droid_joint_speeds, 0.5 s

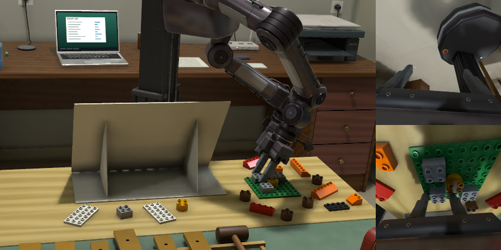R joints 75 19 -128 84 -68 3 -59, 317 -192 767, -36 -26 -90, 59 -81 0, 44. L joints -12 -2 29 73 9 -91 -29, 185 350 643, -46 -19 -87, 21 -97 10, 110. Torso joints 812. Base. Camera 642 -1711 1472, -33 88 -34, 93 37 6

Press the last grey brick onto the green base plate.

[0.13, 0.15, 0.05, 0.22, -0.08, 0.01, 0.09, 0.55, 0.00, 0.00, 0.00, 0.00, 0.00, 0.00, 0.00, 0.00, 0.001, 0.000, 0.000, 0.000]
